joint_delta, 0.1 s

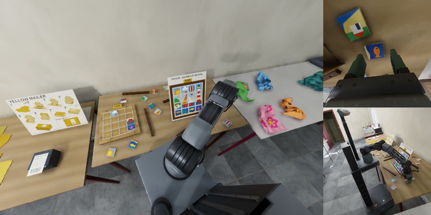R joints 68 64 62 -1 54 -55, 278 -550 46, -1 -1 -100, -22 -98 1, 62. Torso joints 584. Base. Camera 5 130 753, 53 -29 -80, -48 -88 0

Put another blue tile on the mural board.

R498512510500478512500 B500500500
